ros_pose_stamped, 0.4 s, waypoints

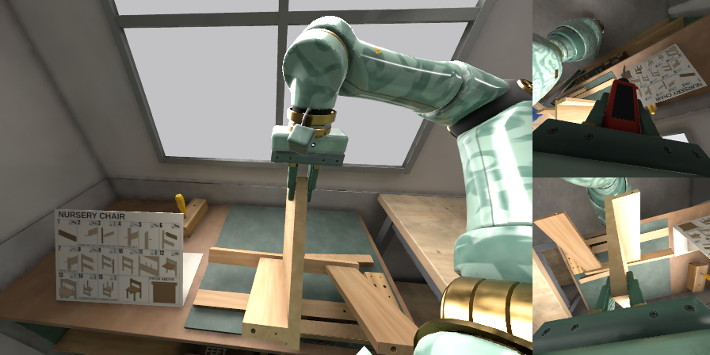R 332 -239 450, -1 3 -100, 59 81 2, 20. L 451 279 527, 6 -27 -96, 98 20 0, 42. Base. Head -31 32. Camera 134 -47 655, 73 -44 -53, -51 -86 0
right_pose: {position: {x: 0.3322, y: -0.2390, z: 0.4503}, orientation: {x: -0.312, y: -0.950, z: -0.012, w: 0.007}}
right_gripper: {position: 0.0199}
left_pose: {position: {x: 0.4513, y: 0.2789, z: 0.5268}, orientation: {x: 0.626, y: 0.767, z: -0.089, w: 0.108}}
left_gripper: {position: 0.0418}
base: {forward: 0.0000, left: 0.0000, turn_left: 0.000}
head: {pan: -0.540, tilt: 0.560}

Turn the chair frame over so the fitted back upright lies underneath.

right_pose: {position: {x: 0.3308, y: -0.2389, z: 0.4570}, orientation: {x: -0.312, y: -0.950, z: -0.003, w: 0.003}}
right_gripper: {position: 0.0000}
left_pose: {position: {x: 0.4500, y: 0.2796, z: 0.5280}, orientation: {x: 0.626, y: 0.767, z: -0.089, w: 0.109}}
left_gripper: {position: 0.0319}
base: {forward: 0.0001, left: -0.0001, turn_left: 0.000}
